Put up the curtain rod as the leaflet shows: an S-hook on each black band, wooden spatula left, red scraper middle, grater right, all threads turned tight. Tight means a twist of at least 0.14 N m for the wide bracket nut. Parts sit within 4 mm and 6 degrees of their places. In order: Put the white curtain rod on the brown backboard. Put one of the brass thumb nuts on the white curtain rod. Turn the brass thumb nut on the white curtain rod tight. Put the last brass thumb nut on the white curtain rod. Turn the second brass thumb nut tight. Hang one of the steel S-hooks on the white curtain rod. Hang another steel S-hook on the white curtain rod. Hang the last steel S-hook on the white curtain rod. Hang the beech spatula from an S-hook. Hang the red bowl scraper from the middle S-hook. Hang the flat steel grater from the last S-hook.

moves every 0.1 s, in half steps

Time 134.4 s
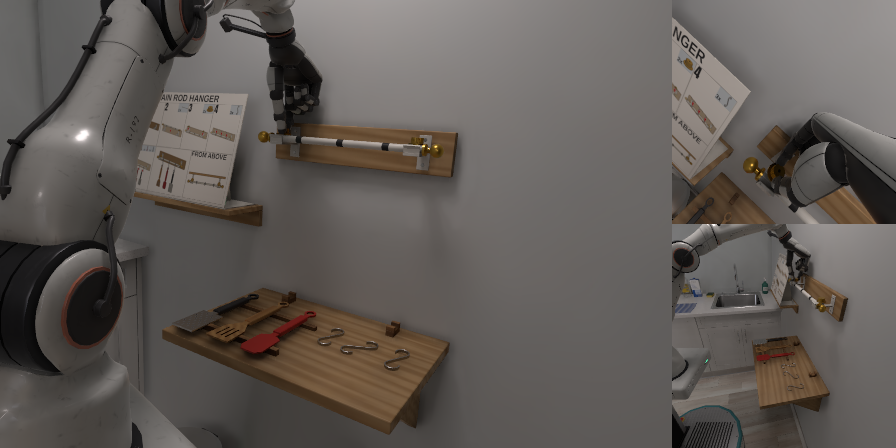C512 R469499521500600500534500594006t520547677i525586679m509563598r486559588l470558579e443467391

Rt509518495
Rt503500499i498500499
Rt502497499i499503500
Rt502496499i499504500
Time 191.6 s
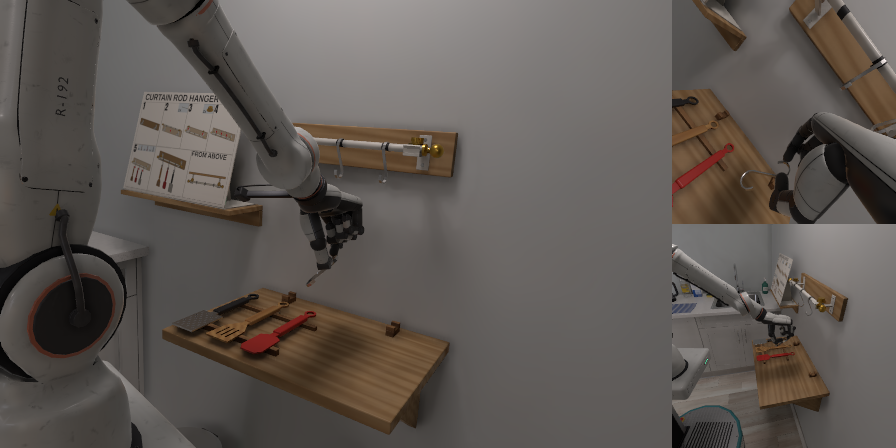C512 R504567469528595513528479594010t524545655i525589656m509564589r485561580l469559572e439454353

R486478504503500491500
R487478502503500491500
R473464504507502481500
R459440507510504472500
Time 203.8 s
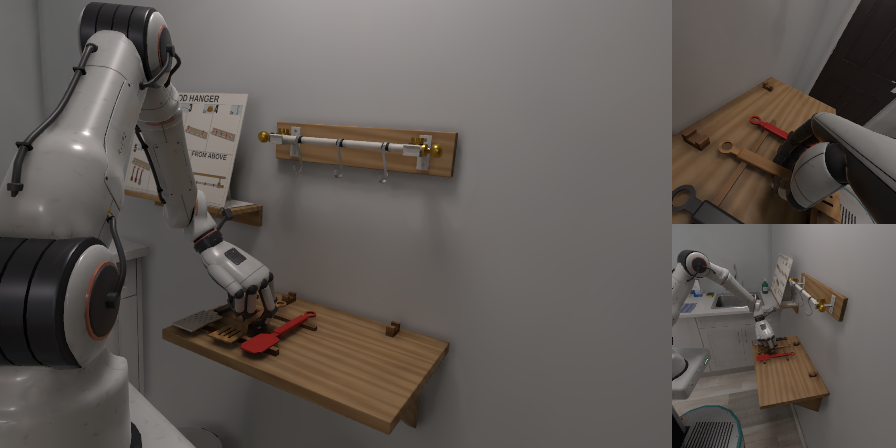C512 R461608483510597520589500455016t521546676i533584678m509584677r486558581l469559573e429476404

R498470493503500499500t504526491r499502498l500501498
R498442489508500496500
R495416484513502492500t504525491m500490495r499502499
R493400478519504488500
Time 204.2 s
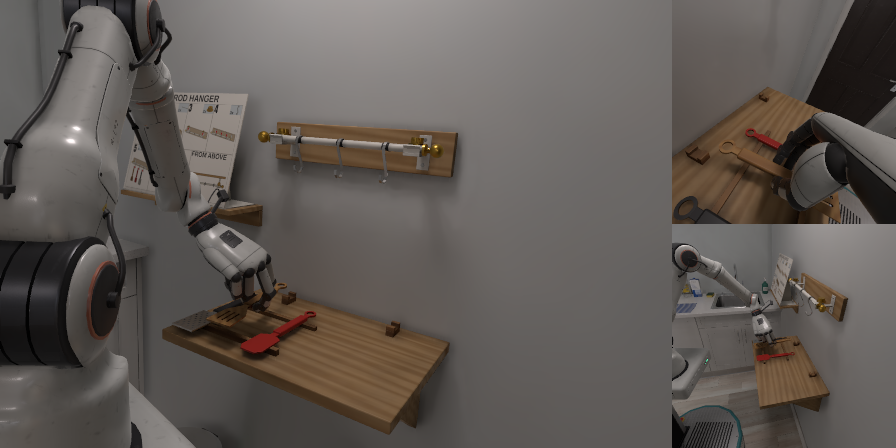C512 R460594481514595527589500454016t521546676i534584678m509584677r485560580l469559572e428470396

R493398478522504486500
R495396479522502486500
R496398480521502488500
R498398480521504488500
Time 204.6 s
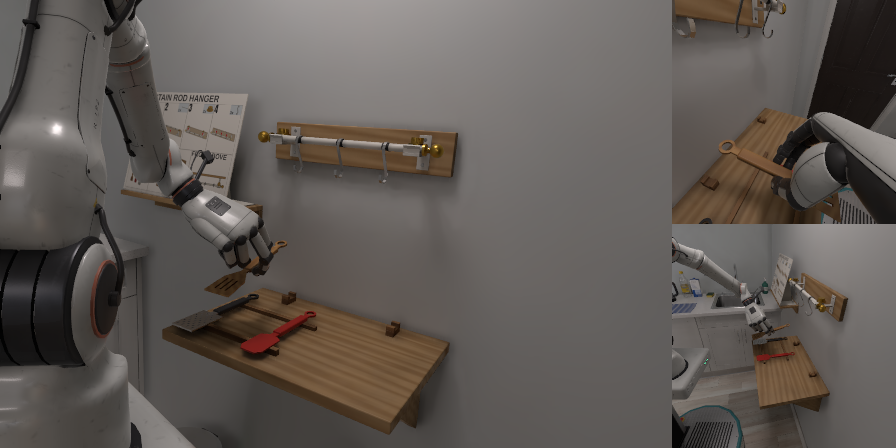C512 R460571478523587543588500453016t521547676i534584678m509584677r485561580l469559572e428461379

R498400482522504486500
R499400485522504486500
R502400488522504486500
R508400494521504488500
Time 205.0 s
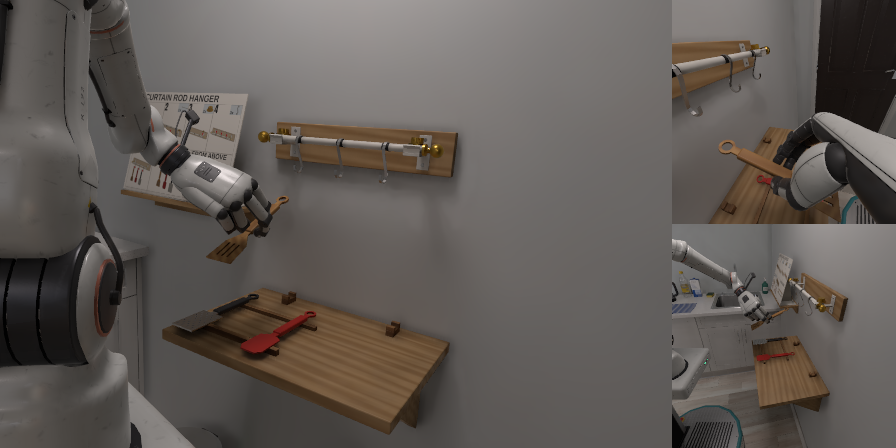C512 R460549476532577556587499451016t521547676i534584678m509584677r485561580l469559572e429456365

R512402502521504488500
R517416512517504489500
R518446521511502491500
R516472520
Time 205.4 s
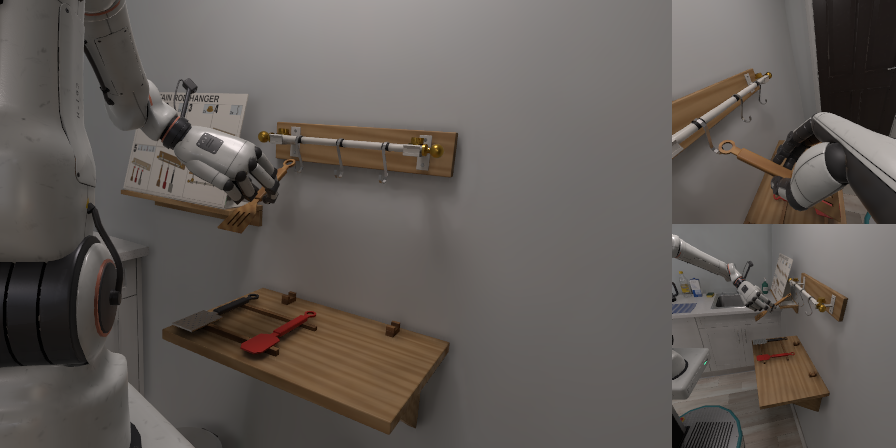C512 R464534480538568563586499449016t521547676i534584678m509584677r485561580l469559572e430455359

R509490510
hold
hold
hold
R505502504503502499500
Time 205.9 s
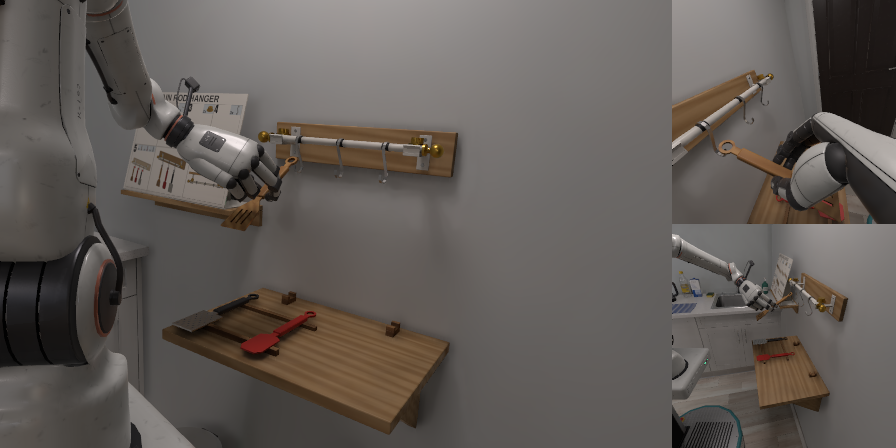C512 R464533481538568563586499449016t521547676i534584678m509584677r485561580l469559572e430455360

R509506511
R512510515
R511508510503500499500
R508510507505500498500
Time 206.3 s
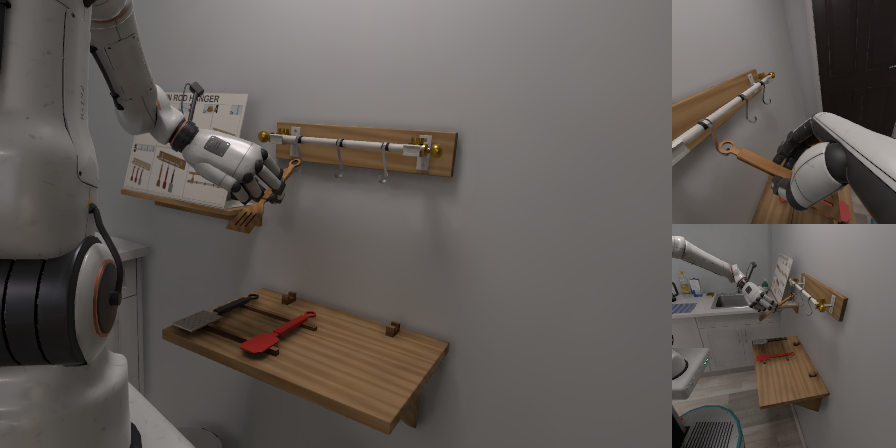C512 R466535484539566564585499448016t521547676i534584678m509584677r485561580l469559572e430456364

R505514504506500496500
R504516501506500496500t505525491i497485494
R503518503508500494500
R506526508516500491500
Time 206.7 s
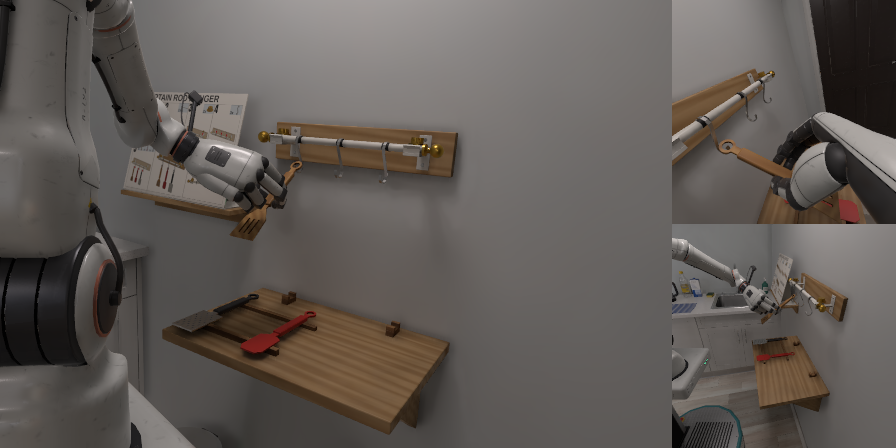C512 R467538485542562567585499448016t522547676i534584678m509584677r485561580l469559572e429456366

R511534512524500485500t504527491i497484494m499489496
R512538515529500483500t505528490i497483494m499489495
R514540515531498483500
R515538518532498481500
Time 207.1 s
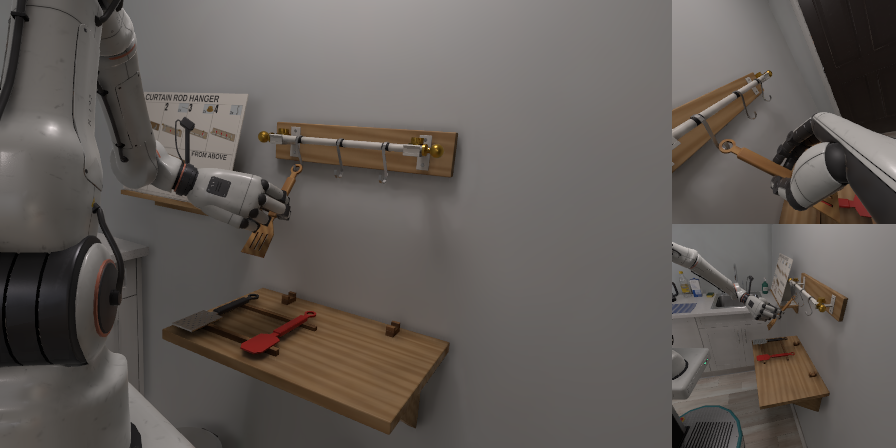C512 R470545490548542577585499448016t522547676i534584678m509584677r485561580l469559572e427459376

R516532520532500481500t504527491
R517528525531500483500
R519526525531500483500
R519526525530500481500t505526491i496484494m499490496
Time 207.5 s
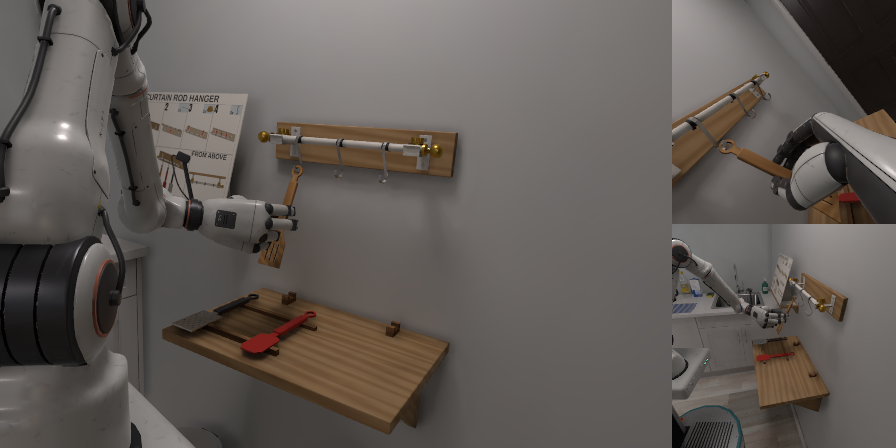C512 R474551496551516584586500448016t521546676i534583678m509584677r485561580l469559572e425467391

R518524527530500481500
R520522528532500481500
R522518529531498483500
R519516525527498484500
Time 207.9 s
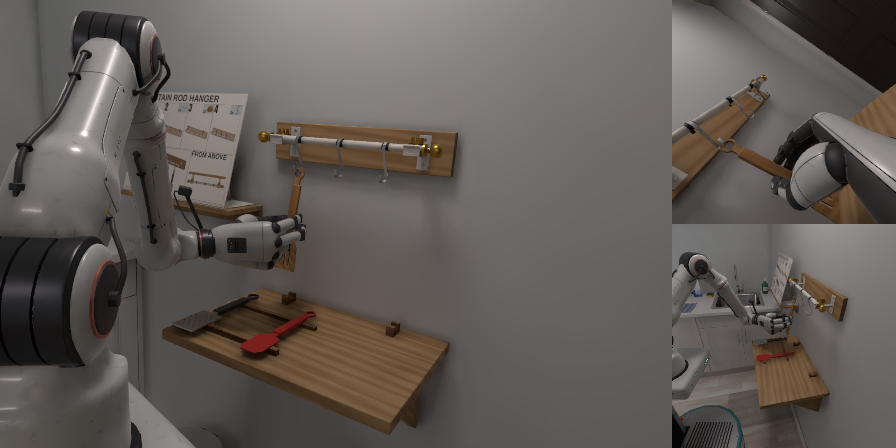C512 R478554503551489585586500449016t521546676i533584678m508584677r485561580l469559572e425480408

R516514522524500487500
R509512511513500492500
R506510502505500498500
R501504496
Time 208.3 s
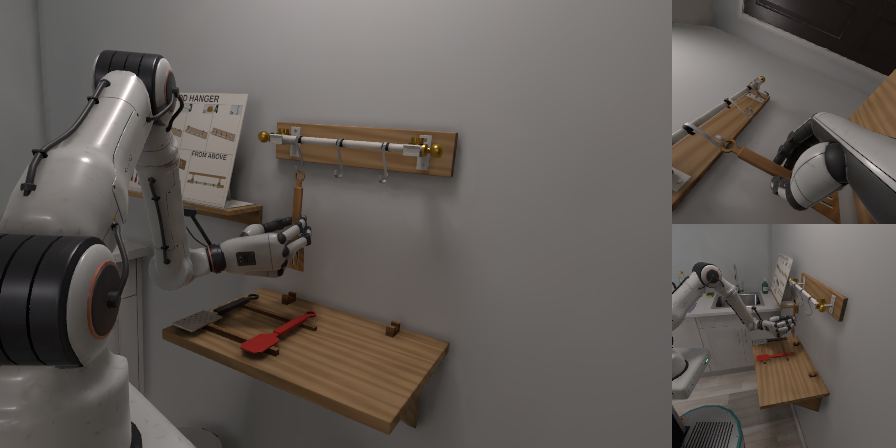C512 R480556507550476583586500449016t522546676i533584678m508584677r485561580l469559572e426489415

hold
hold
R501498498500500500500
Rt503525491i498484494
hold
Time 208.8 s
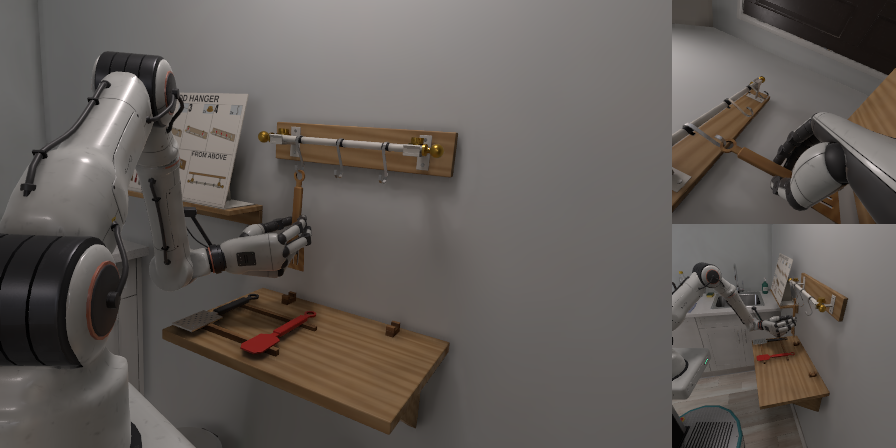C512 R480556507549475583586500449016t522546676i533584678m508584677r485561580l469559572e426490416

hold
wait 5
Rt502513496i498492497m500495498r501500500l499500500
Rt499500500i500499500m500499500
Rt500499500i500501500m500501500
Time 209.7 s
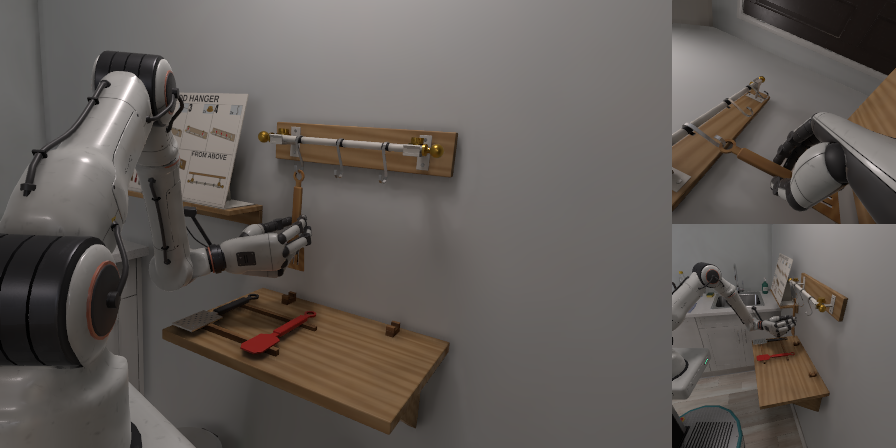C512 R480556507550476583586500449018t521545676i533584678m508584677r486561580l468559572e426489415

Rt500499500i500502500m500502500
Rt500499500i500502500m500502500r499500500l501500500
Rt500498500i500503500m500503500
Rt500493500i500509500m500508500r499500504l501500502
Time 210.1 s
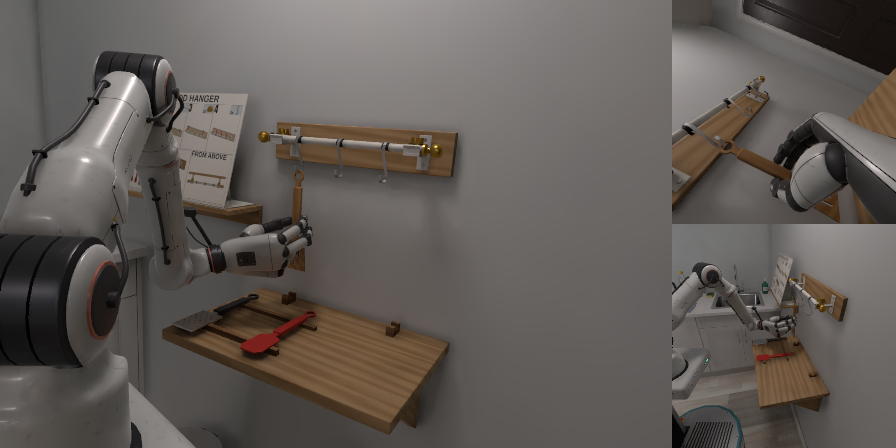C512 R480556507550476583586500449022t521543676i534587678m508587677r486560580l468559572e426489415

Rt500494500r500498505l502497507
Rt500497501r501496506l501498505
Rm500502501r500498507l501498507
R497498490r500499506l500500504
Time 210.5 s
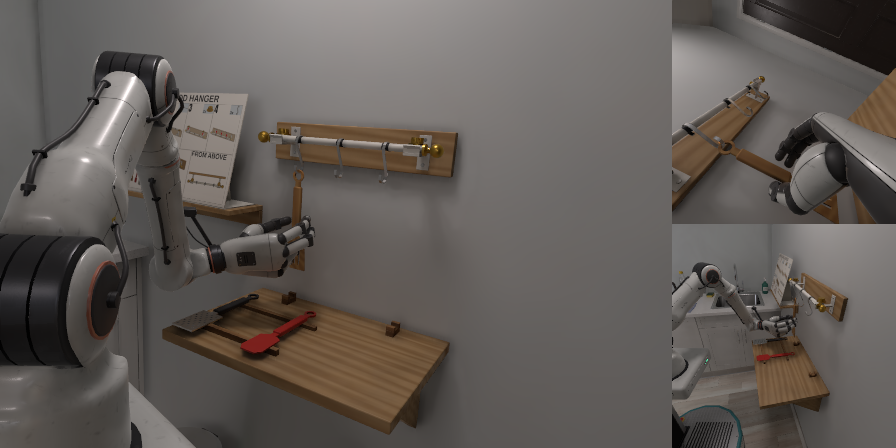C512 R480556507550476583586500449036t521537677i534595678m508594678r486557587l469557579e426489415

R489500475497500501500r500501505l500500504
R478498459494500504500r500500503
R470490447489500507500r500500503l501500502
R464484439484500509500l501499501
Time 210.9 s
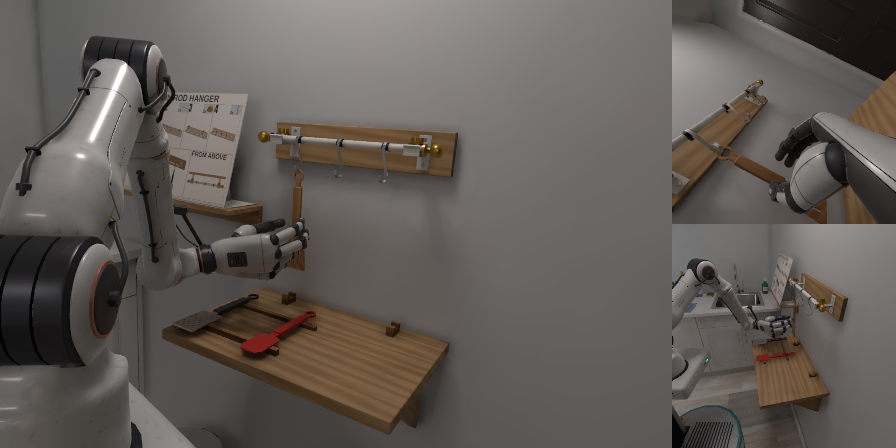C512 R476556499550481585586500449036t521538677i534595678m508595678r486557593l469557583e424484411

R462480432481502512500l501499501
R470484445484502509500
R484492471
R498498495499500502500
